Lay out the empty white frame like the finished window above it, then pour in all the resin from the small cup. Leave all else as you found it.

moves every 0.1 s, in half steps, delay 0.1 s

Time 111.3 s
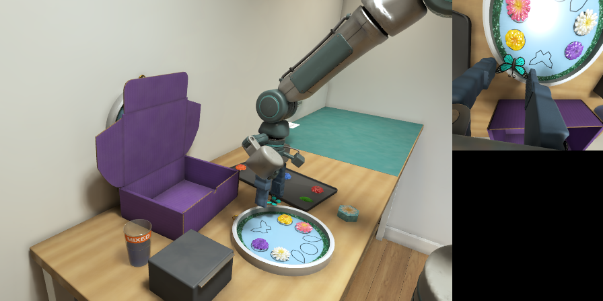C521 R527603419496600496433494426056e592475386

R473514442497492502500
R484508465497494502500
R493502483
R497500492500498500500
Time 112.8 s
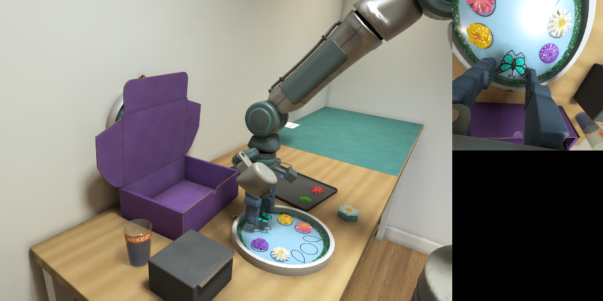C521 R521606407496600494438493422056e587476381

R503518498
R503518498
R503518498
R503514501
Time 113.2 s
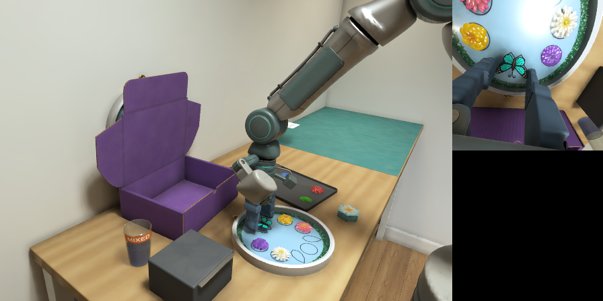C521 R522610407496600494438493422056e585478382

R503506501
hold
R502498499
hold
hold
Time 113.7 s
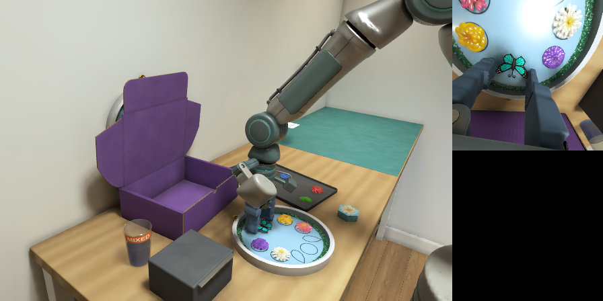C521 R522612407496600494438493422056e584479382

hold
R503496501500500500510
R503498501500500500506
hold
R502498499
hold
